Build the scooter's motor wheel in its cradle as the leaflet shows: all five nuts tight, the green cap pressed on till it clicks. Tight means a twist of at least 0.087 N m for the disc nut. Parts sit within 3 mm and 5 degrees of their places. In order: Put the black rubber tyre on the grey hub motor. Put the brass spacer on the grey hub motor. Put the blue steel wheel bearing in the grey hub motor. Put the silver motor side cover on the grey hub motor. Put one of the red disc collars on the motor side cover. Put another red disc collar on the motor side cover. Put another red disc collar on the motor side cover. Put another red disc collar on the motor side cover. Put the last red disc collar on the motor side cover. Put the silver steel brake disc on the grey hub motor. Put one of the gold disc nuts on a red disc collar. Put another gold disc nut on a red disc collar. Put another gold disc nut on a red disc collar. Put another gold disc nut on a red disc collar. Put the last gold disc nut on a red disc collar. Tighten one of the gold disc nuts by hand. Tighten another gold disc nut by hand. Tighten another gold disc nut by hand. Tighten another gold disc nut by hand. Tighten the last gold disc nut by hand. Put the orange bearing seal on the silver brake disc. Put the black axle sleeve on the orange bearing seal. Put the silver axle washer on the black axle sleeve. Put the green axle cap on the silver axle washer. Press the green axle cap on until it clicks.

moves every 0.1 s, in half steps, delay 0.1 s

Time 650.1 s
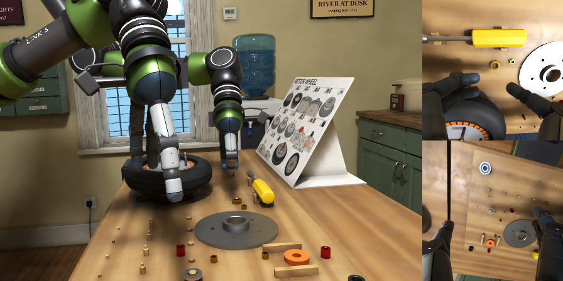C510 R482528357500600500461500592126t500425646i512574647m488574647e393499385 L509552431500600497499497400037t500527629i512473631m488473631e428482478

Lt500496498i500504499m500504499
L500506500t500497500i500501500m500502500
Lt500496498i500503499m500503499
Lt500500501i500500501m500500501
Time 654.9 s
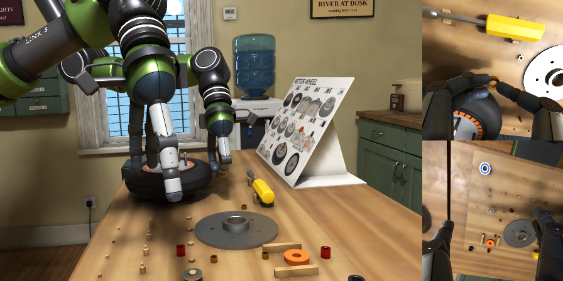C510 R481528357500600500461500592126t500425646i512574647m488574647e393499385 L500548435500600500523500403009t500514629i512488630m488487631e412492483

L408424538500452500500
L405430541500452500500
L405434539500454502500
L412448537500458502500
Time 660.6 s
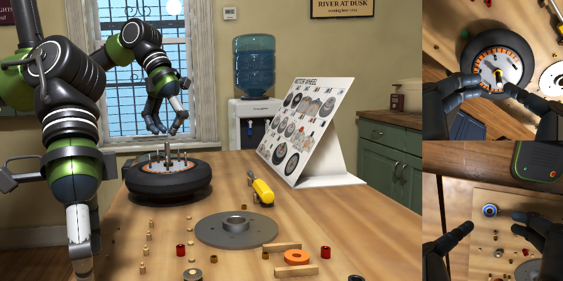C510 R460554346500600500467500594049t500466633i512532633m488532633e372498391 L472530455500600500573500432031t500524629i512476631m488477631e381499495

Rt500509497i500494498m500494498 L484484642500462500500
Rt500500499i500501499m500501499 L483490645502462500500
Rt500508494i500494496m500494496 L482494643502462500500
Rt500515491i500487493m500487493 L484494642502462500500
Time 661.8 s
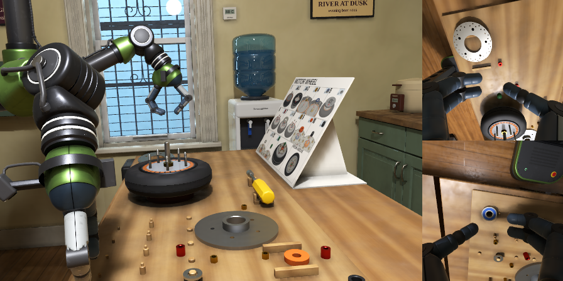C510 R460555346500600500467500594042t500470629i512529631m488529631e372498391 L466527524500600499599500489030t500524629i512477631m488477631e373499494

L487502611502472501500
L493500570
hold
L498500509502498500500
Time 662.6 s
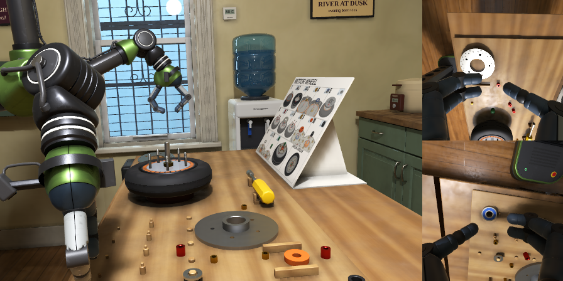C510 R460555346500600500467500595042t500470629i512529631m488529631e372498391 L465528538500600500600500501030t500524629i512477631m488477631e377499496

R503550489
R502546491500502500500
R499538496 L498498500
R498528499
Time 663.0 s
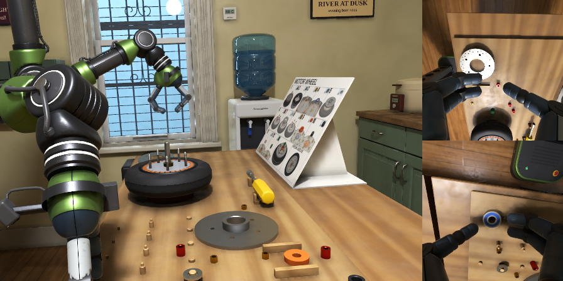C510 R460563345500600501469499595042t500470629i512529631m488529631e374498391 L465528538500600500600500501030t500524629i512477631m488477631e377499496

hold
hold
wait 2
R498500500t500505500i500495500m500495500
hold
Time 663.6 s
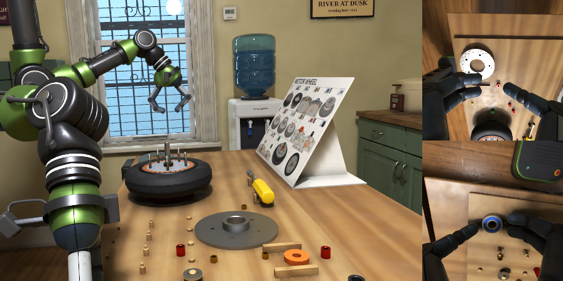C510 R460565345500600500469500595042t500470629i512529631m488529631e374498390 L465528538500600500600500501030t500524629i512477631m488477631e377499496

Rt500505500i500495500m500495500
R498500500t500505500i500495500m500495500
Rt500505500i500495500m500495500
Rt500505500i500495500m500495500
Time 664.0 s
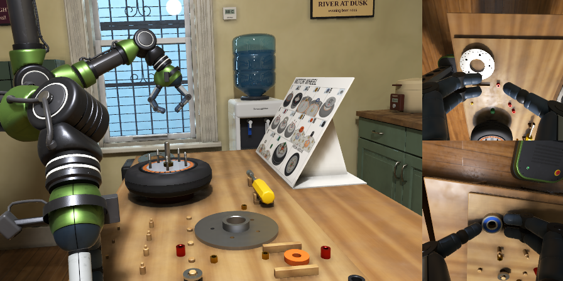C510 R460565345500600500469500595028t500477629i512522631m488522631e374498391 L465528538500600500600500501030t500524629i512477631m488477631e377499496

Rt500505500i500495500m500495500
Rt500505500i500495500m500495500
Rt500501499i500499499m500499499
Rt500502498i500498498m500498498
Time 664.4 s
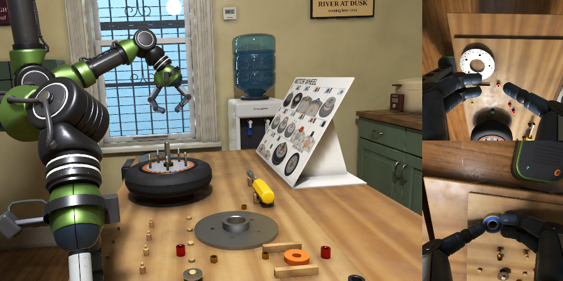C510 R460565345500600500469500595020t500481630i512519632m488519632e374498390 L465528539500600500600500501030t500524629i512477631m488477631e377499496

Rt500502498
Rt500503499i500497499m500497499
hold
hold
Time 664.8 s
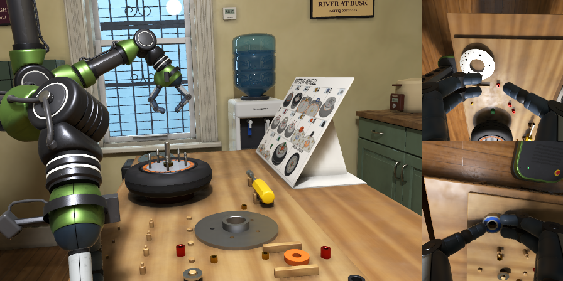C510 R460565345500600500469500595019t500482628i512519631m488519631e374498390 L465528538500600500600500501030t500524629i512477631m488477631e377499496

R498488499
R499474502
R502456522500496500500
R504446548500494500500
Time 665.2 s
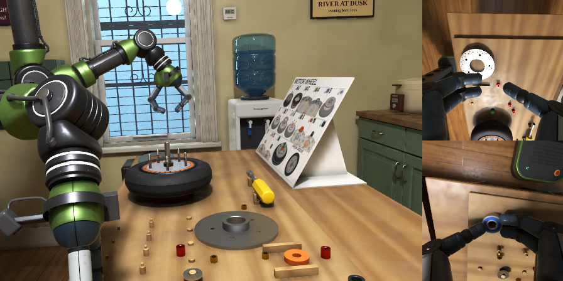C510 R460563345500600500469500595019t500482629i512518631m488518631e374498391 L465528538500600500600500501030t500524629i512477631m488477631e377499496

R508440580500490500500
R511440607500488500500
R513442623502486500500
R514446630502484500500
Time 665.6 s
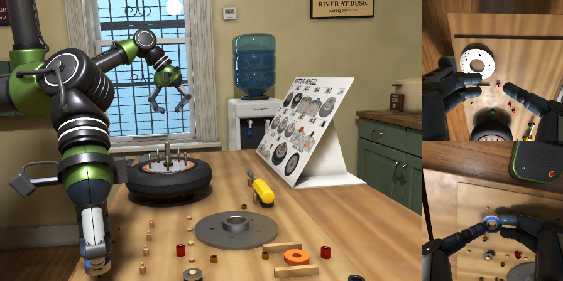C510 R462554358500600500464500593019t500482629i512518631m488518631e370498388 L465528538500600500600500501030t500524629i512477631m488477631e377499496

R515450632502484500500
R515452632502484500500
R515452634502486500500
R514454635502486501500
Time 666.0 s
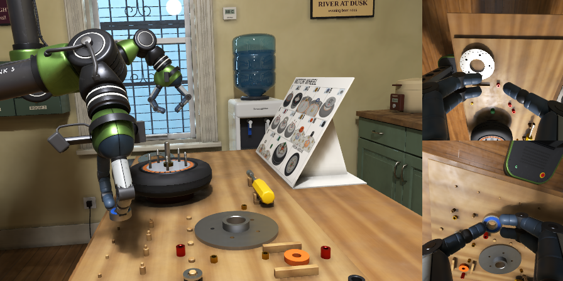C510 R465546379500600499455501590019t500482629i512518631m488518631e372498383 L465528538500600500600500501030t500524629i512477631m488477631e377499496

R514456637502486501500
R514456637502484501500
R514458639502484500500
R516458638502484500500
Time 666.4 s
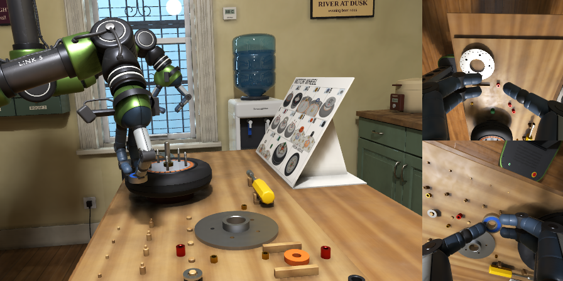C510 R467538401500600499448501586019t500482629i512518631m488518631e381499384 L465528538500600500600500501030t500524629i512477631m488477631e377499496

R516462638502484500500
R516464638502484501500
R514466639502486501500
R514470635502486501500
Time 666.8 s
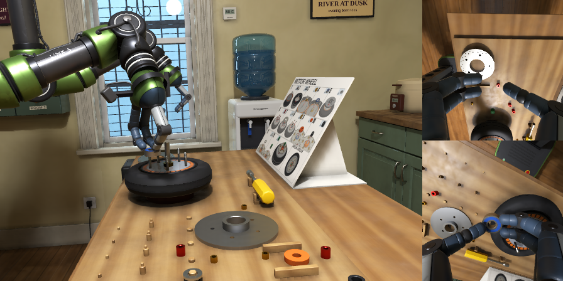C510 R470533423500600500441501581019t500482629i512518631m488518631e393499391 L465528539500600500600500501030t500524629i512477631m488477631e377499496

R511478617502488501500
R510488595502490500500t500504498
R506500564502492500500
R504508538
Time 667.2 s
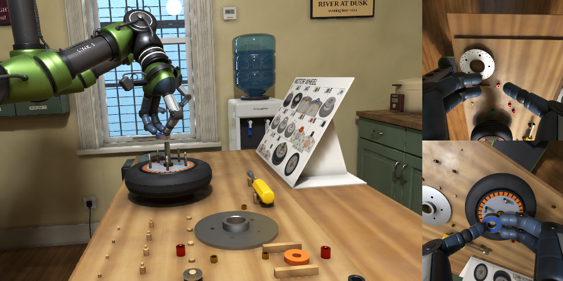C510 R473529442500600500436500577019t500482629i512518631m488518631e401497400 L465528539500600500600500501030t500524629i512477631m488477631e377499496

R501508518
hold
hold
R498500499
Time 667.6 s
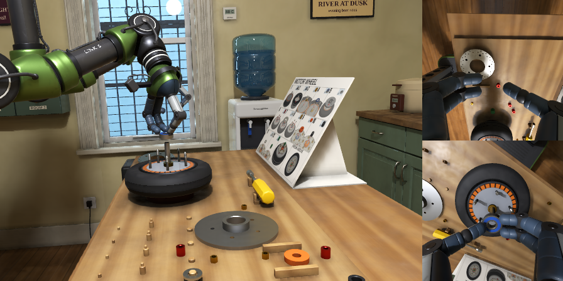C510 R473531446500600500435500576019t500482629i512518631m488518631e402497401 L465528539500600500600500501030t500524629i512477631m488477631e377499496

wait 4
R499498496
hold
hold
hold
R498504499500502500500
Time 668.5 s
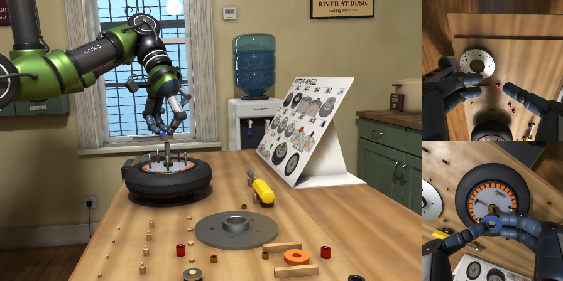C510 R473531446500600500435500576019t500482629i512518631m488518631e402497401 L465528539500600500600500501030t500524629i512477631m488477631e377499496

R496508499
R496512499
R498512499
R498510499
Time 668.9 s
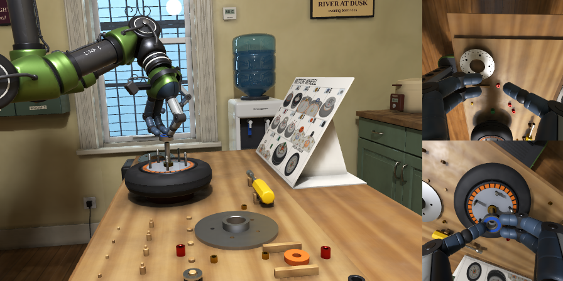C510 R473532446500600500435500576019t500482629i512518631m488518631e401497400 L465528539500600500600500501030t500524629i512477631m488477631e377499496

R498510499
hold
hold
hold
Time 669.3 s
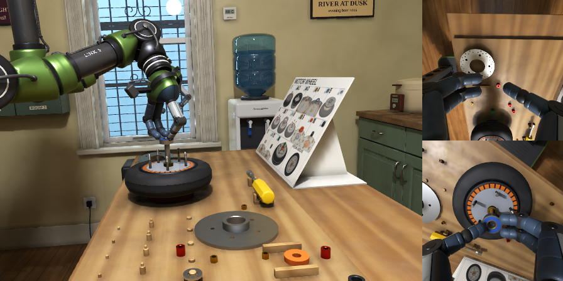C510 R473534446500600500435500576019t500482629i512518631m488518631e401497400 L465528539500600500600500501030t500524629i512477631m488477631e377499496

R498514499
R498526499
R498538499
R497540497
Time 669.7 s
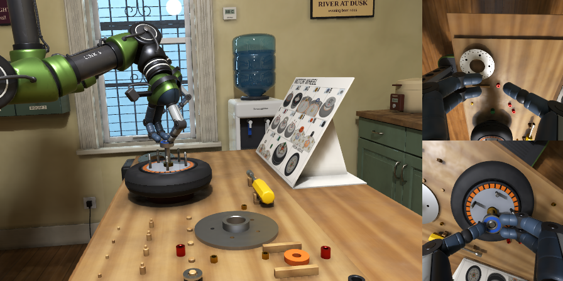C510 R473537446500600500435500576019t500482629i512518631m488518631e401497400 L465528539500600500600500501030t500524629i512477631m488477631e377499496

R497540497
R497538497
R497530497
R497522497
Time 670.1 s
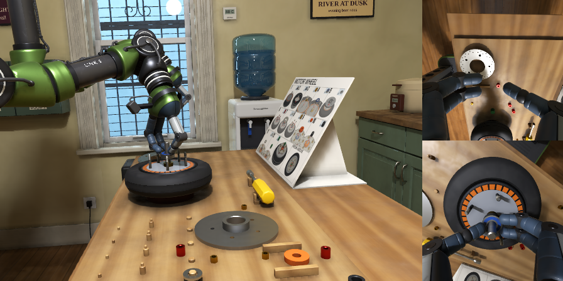C510 R473543446500600500435500576019t500482629i512518631m488518631e400497399 L465528539500600500600500501030t500524629i512477631m488477631e377499496

R497512497
hold
hold
hold
Rt500503498i500498499m500498499
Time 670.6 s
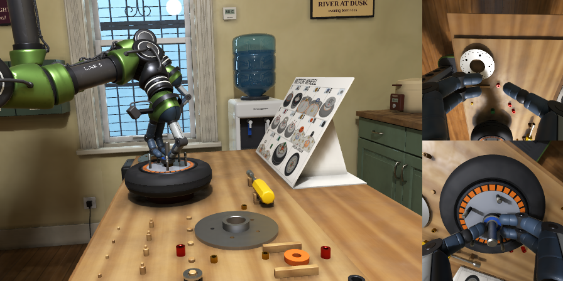C510 R473545446500600500435500576019t500482629i512518631m488518631e400497399 L465528539500600500600500501030t500524629i512477631m488477631e377499496

Rt500501500i500499500m500499500
Rt500499500i500501500m500501500
Rt500497500i500502500m500502500
Rt500496500i500504500m500504500
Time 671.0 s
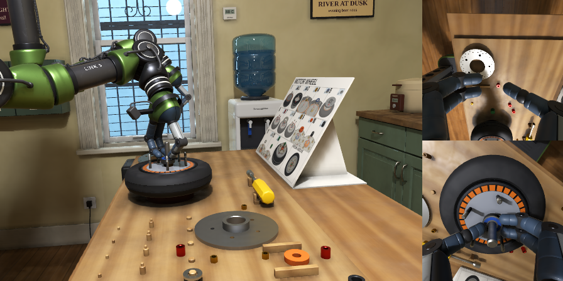C510 R473545446500600500435500576022t500481629i512519631m488519631e400498399 L465528539500600500600500501030t500524629i512477631m488477631e377499496

Rt500495500i500505500m500505500
Rt500492501i500508500m500510500
Rt500493501m500507500
Rm500505500
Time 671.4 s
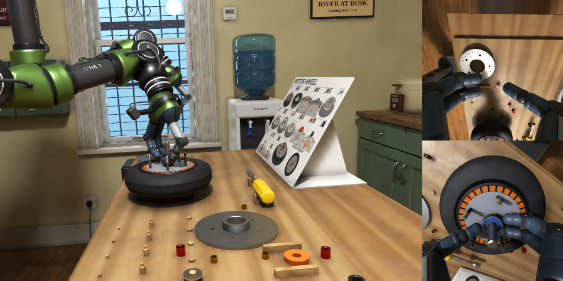C510 R473545446500600500435500576036t500473629i512526631m488527631e400498399 L465528539500600500600500501030t500524629i512477631m488477631e377499496

hold
R498496499t500499500m500500499
R498486499
R498470499
R498450499
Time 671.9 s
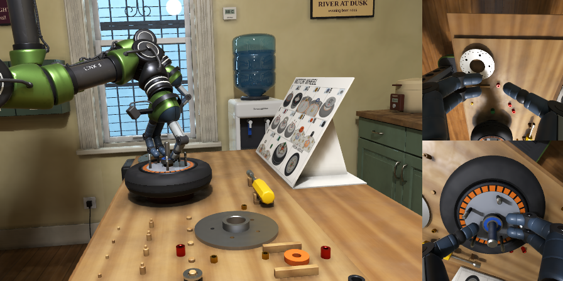C510 R473544446500600500435500576039t500471630i512528631m488528630e400498399 L465528539500600500600500501030t500524629i512477631m488477631e377499496

R500432498
R500420498
R500420498
R498440499
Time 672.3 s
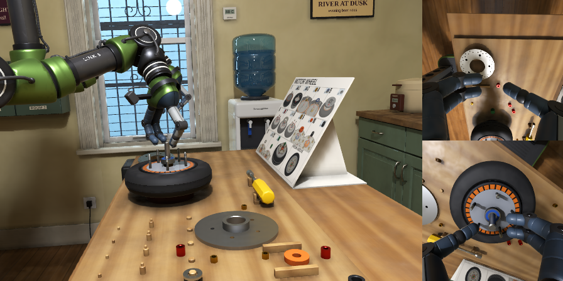C510 R473533446500600501435500576040t500471630i512528631m488528630e401497400 L465528539500600500600500501030t500524629i512477631m488477631e377499496

hold
R498488499
hold
hold
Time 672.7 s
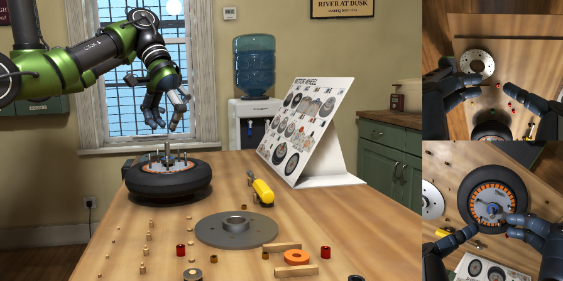C510 R473528446500600500435500576040t500471630i512528631m488528630e402497401 L465528539500600500600500501030t500524629i512477631m488477631e377499496

hold
Rt500498502i500502502m500502503
Rt500487511i500512510m500511511
Rt500471516i500528516m500528516
Rt500462513i500534513m500534513
Rt500469505i500528506m500528506
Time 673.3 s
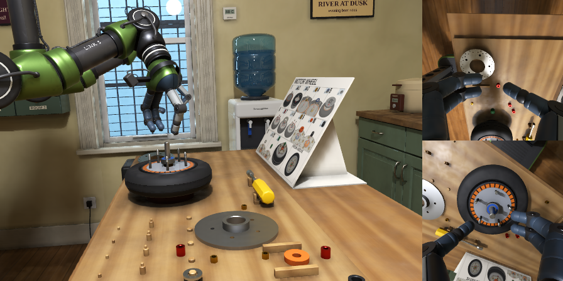C510 R473528446500600500435500576081t500450644i512548645m488549645e402497401 L465528539500600500600500501030t500524629i512477631m488477631e377499496

hold
Rt500493499i500510499m500509499
hold
hold
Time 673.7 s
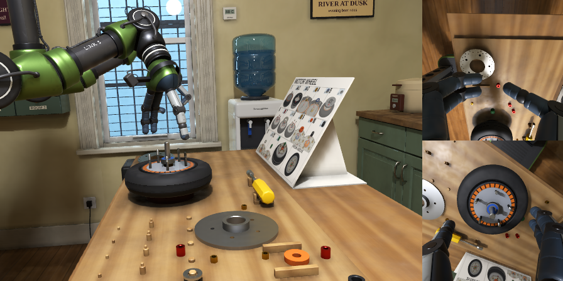C510 R473528446500600500435500576126t500426646i512572647m488572647e402497401 L465528539500600500600500501030t500524629i512477631m488477631e377499496

R516486473500502500500t500509500i500491500m500492500
R536478446t500512500i500488500m500489500
R557486415t500511499i500489499m500489499
R571504397500502500500t500510499i500490499m500490499
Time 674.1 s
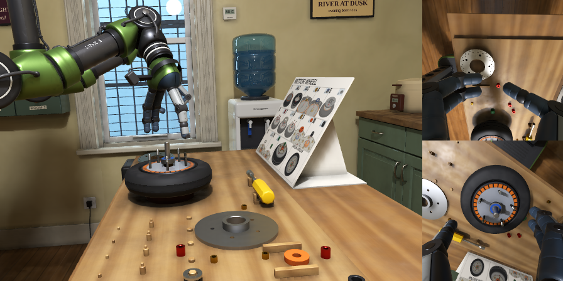C510 R476526441500600500436500577111t500435646i512563647m488563647e403497400 L465528539500600500600500501030t500524629i512477631m488477631e377499496

R577526388t500511500i500489500m500489500
R578540385498504500500t500512500i500488500m500488500
R576548386t500512500i500488500m500488500
R575554388500504498500t500512500i500488500m500488500
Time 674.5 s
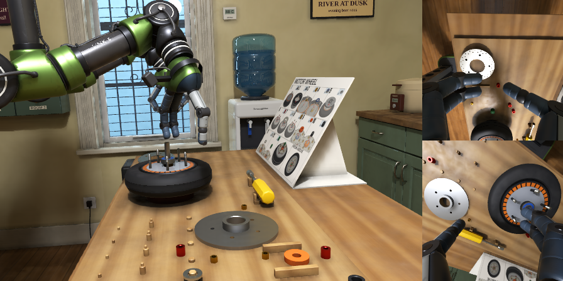C510 R489530424499600500437499578084t500449646i512550647m488550647e406497396 L465528539500600500600500501030t500524629i512477631m488477631e377499496

R573560389t500501500i500499500m500499500
R572564393t500509500i500493500m500493500
R563562406500502498500t500503500i500497500m500497500
R553558423t500505500i500495500m500495500
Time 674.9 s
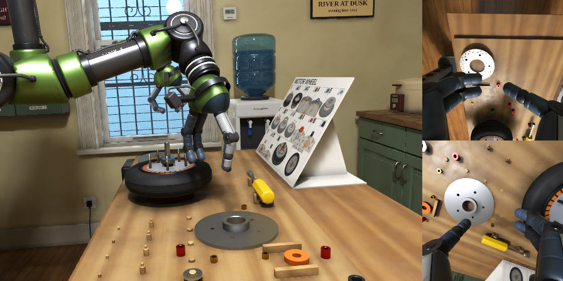C510 R501540406499600501438499578067t500458646i512542647m488542647e410496393 L465528539500600500600500501030t500524629i512477631m488477631e377499496

R536550446t500509499i500493500m500493500
R521540468t500520496i500485498m500485498
R510524483t500499500i500499500m500499500
Ri500504500m500504500
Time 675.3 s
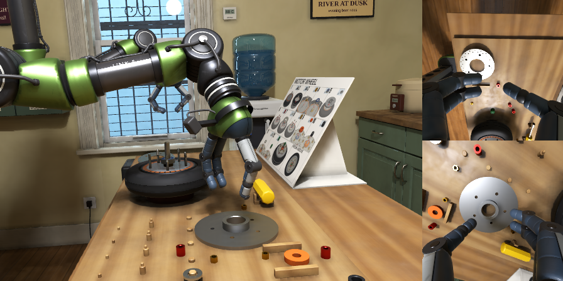C510 R507548397499600500438499579042t500472644i512531646m488531646e412496392 L465528538500600500600500501030t500524629i512477631m488477631e377499496

hold
hold
hold
hold
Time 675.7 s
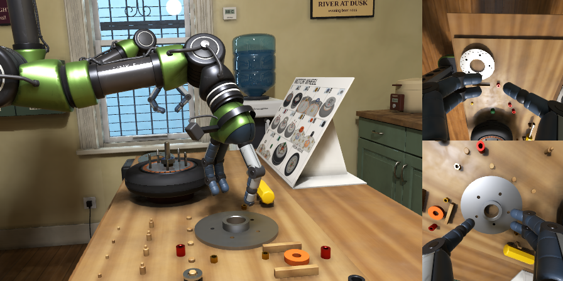C510 R507549397500600500438500579059t500461645i512537646m488537646e412496392 L465528539500600500600500501030t500524629i512477631m488477631e377499496

hold
hold
R498498500
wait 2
R500512498500514498500
R501528498500526498500
R501540498500536500500
R503542495500538500500
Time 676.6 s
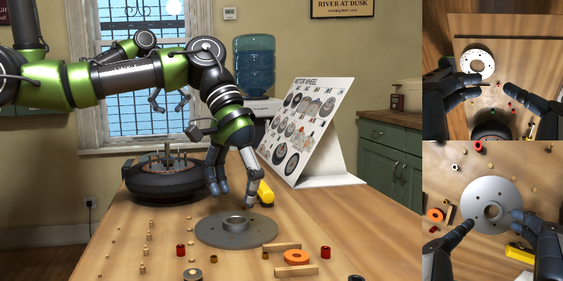C510 R508551397500600500445500584059t500461645i512537646m488537646e414495392 L465528539500600500600500501030t500524629i512477631m488477631e377499496

R501542498500532500500
R501540498500522498500
R500534498
R498524499
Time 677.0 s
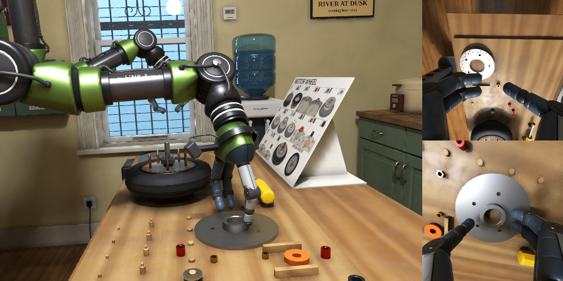C510 R508558396500600500460500592059t500461645i512537646m488537646e417494393 L465528539500600500600500501030t500524629i512477631m488477631e377499496

R498514499500502500500
hold
hold
hold
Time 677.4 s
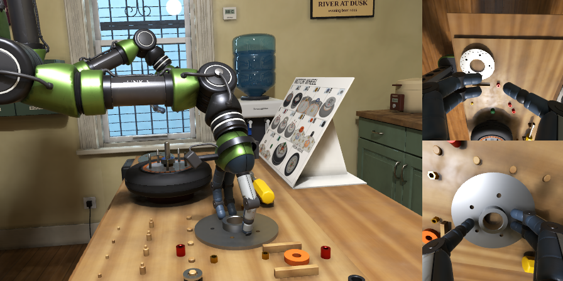C510 R508561396500600500461500592059t500461645i512537646m488537646e418494393 L465528539500600500600500501030t500524629i512477631m488477631e377499496

hold
Rt500505500i500495500m500495500
R498500499
Rt500505500i500495500m500495500
Rt500505500i500495500m500495500
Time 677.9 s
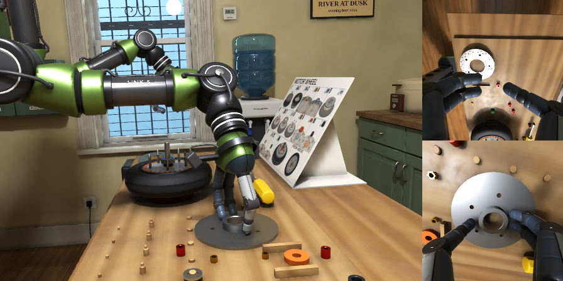C510 R508561396500600500461500592052t500465646i512534646m488534646e418494393 L465528539500600500600500501030t500524629i512477631m488477631e377499496

Rt500505500i500495500m500495500
Rt500505500i500495500m500495500
Rt500505500i500495500m500495500
Rt500503499i500498500m500498500
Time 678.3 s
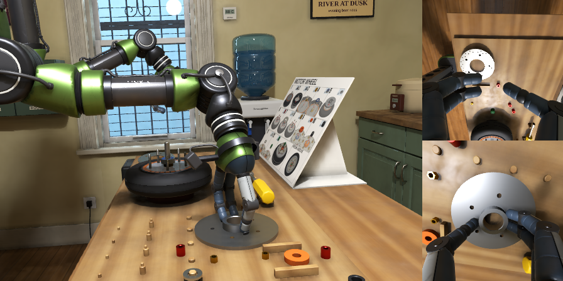C510 R508561396500600500461500592041t500471645i512529647m488528647e418494393 L465528539500600500600500501030t500524629i512477631m488477631e377499496

Rt500509498i500494499m500494499
Rt500515495i500489497m500489497
Rt500516495i500487497m500488497
Rt500517495i500486497m500487497
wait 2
R498486500
R498470500
R495446505500496500500
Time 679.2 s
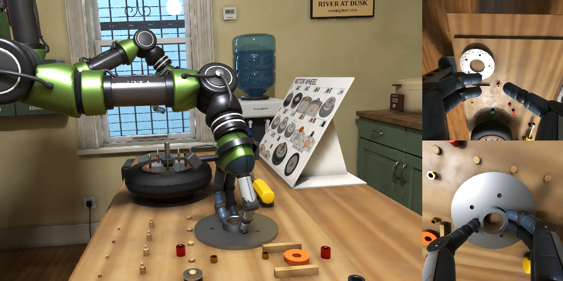C510 R508561396500600500461500592039t500472645i512529647m488528646e417494393 L465528539500600500600500501030t500524629i512477631m488477631e377499496

R489424515500492500500
R475406533500488500500
R460398553500486500500
R448400571500486500500
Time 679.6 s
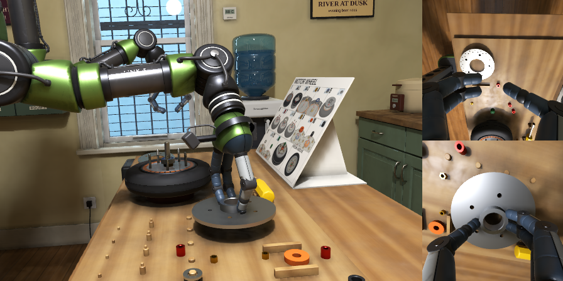C510 R506549399500600500457500590039t500472645i512529647m488528646e414495394 L465528538500600500600500501030t500524629i512477631m488477631e377499496

R438408582500486500500
R434418591500484500500
R429428596500484500500
R427436601500484500500
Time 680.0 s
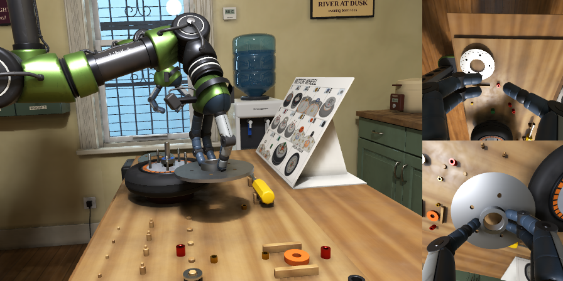C510 R497534413501600500450501586039t500472645i512529647m488528647e409496396 L465528539500600500600500501030t500524629i512477631m488477631e377499496

R425444602500484502500
R421452605500484502500
R422462606500484502500
R422480606500484502500
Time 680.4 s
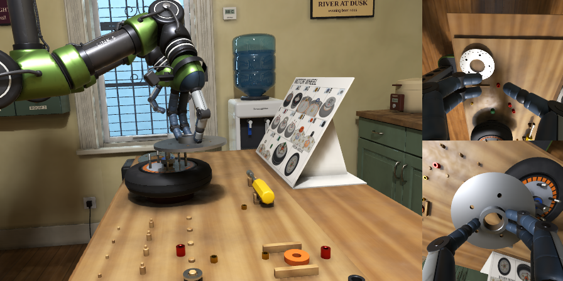C510 R485526430501600499442501582039t500472645i512529647m488528646e405497399 L465528539500600500600500501030t500524629i512477631m488477631e377499496

R427500601502486501500
R446524573502488500500
R468544543
R485548516
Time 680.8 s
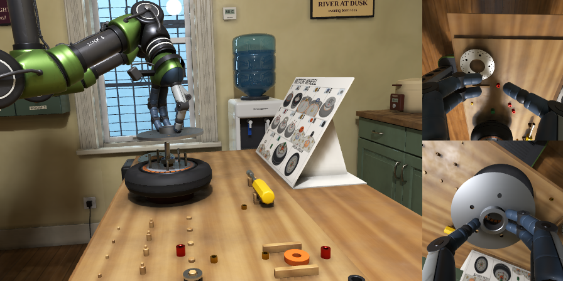C510 R474526445501600500436501577039t500472645i512529647m488528647e403497401 L465528539500600500600500501030t500524629i512477631m488477631e377499496

R493542504500498502500
R498524499
hold
hold
